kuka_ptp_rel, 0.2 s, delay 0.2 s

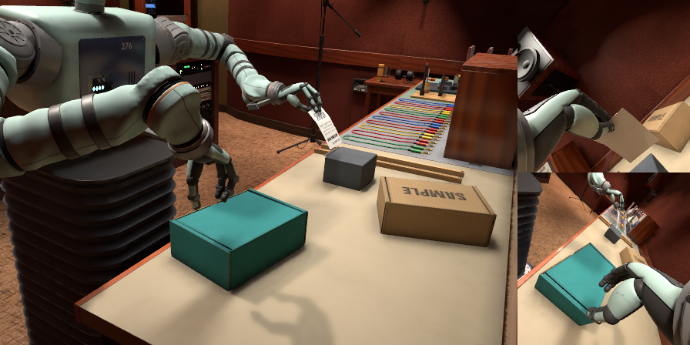R joints 54 55 -34 97 124 -93 -7, 489 -174 979, -7 1 -100, 20 98 0, 39, tips 12 14 104, 18 65 105, 4 65 105. L joints -22 83 -1 134 -36 -46 131, 440 362 1021, 82 -6 -57, -57 3 -82, 0, tips 13 -35 104, 18 -43 106, 3 -44 105. Torso joints 254. Base. Camera 872 -694 1278, -46 81 -36, 86 50 4

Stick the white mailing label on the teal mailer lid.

R: PTP_REL {A1 -0.15, A2 -0.12, A3 -0.03, A4 -0.15, A5 -0.12, A6 0.05, A7 -0.18}
R: GRIP(39.1)
L: PTP_REL {A1 13.63, A2 -9.33, A3 -11.27, A4 0.76, A5 7.56, A6 -7.40, A7 -11.01}
SET_torso({t1 1.1})
